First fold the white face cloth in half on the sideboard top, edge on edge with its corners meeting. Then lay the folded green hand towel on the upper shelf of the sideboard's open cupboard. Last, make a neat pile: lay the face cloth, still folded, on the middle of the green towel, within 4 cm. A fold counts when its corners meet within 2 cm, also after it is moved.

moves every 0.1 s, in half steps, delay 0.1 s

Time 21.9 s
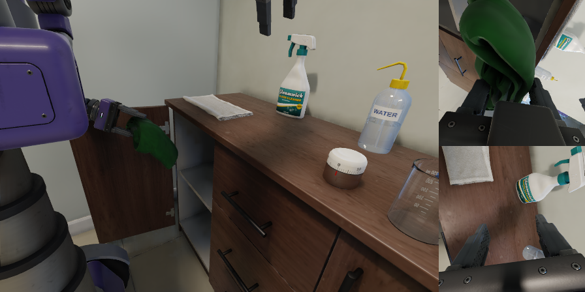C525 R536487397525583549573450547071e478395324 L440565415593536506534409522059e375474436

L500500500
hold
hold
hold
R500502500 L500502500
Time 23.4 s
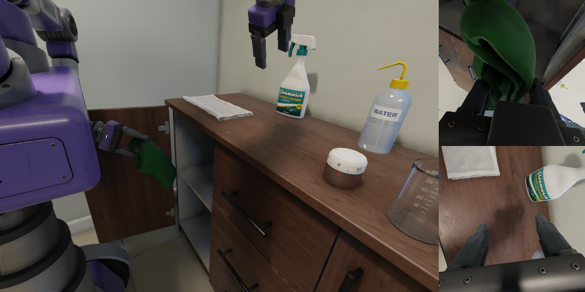C525 R536507397525583549573450547071e479412324 L440585414593536506534409523059e375492436

R500536500e500538500 L500536500e500536500
R500538500e502538500 L500538500e500538500
R500538500e500538500 L500536500e500536500
R500538500e500538500 L500536500e498538500
R500536500e500538500 L498536500e498536500
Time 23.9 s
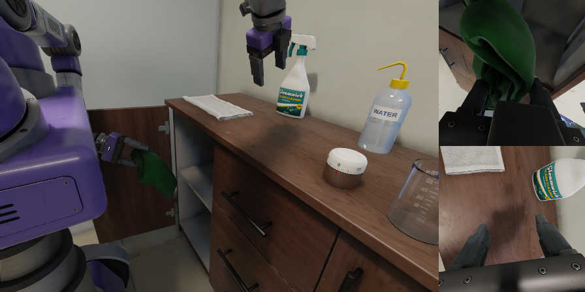C525 R536517397525583549573450547071e479423324 L440595415593536506534409523059e375503436

R500532500e498536500 L498532500e500534502
R500524500e492534498 L500524500e500524502
R500512500
hold
hold
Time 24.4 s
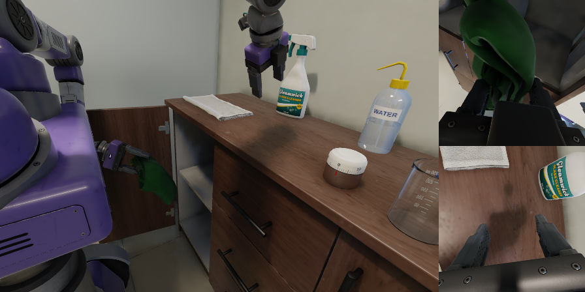C525 R536523397526583549573450547071e478432324 L440601415593536506534409523059e375510436

hold
hold
L536500522502500498500
L572498546503500497500
L586498555
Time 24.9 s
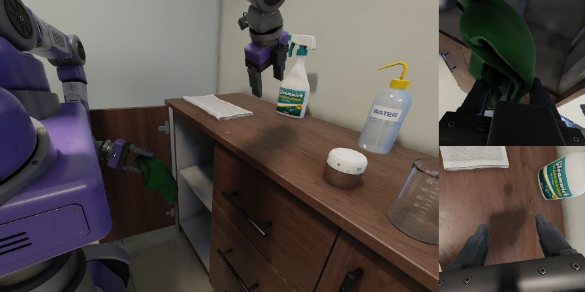C525 R536524397526583549573450547071e478431324 L445601418593536507533408522059e377510437

R500500500 L584498555503500497500
L583498553503500495500
L583500553504500493500
L582504555506500491500
L580508554508500490500
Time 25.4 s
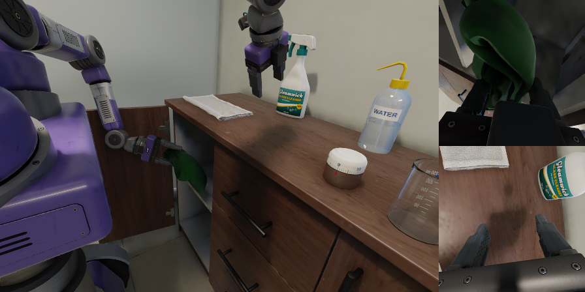C525 R536524397526583549573450547071e478431324 L469601433595531507529406519059e391511439

L581510552509498488500
L581510552509498488500
L581510552509500486500
L573516549509500488500
L554530534506498491500
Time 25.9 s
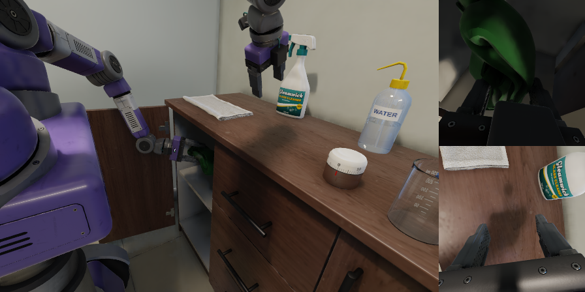C525 R536524397526583549573450547071e478431324 L492604448598519509518402511059e405523435

L530546521
L505560505497500505500
L489564494491500512500
L480562488490500516500
L478560487488500518500
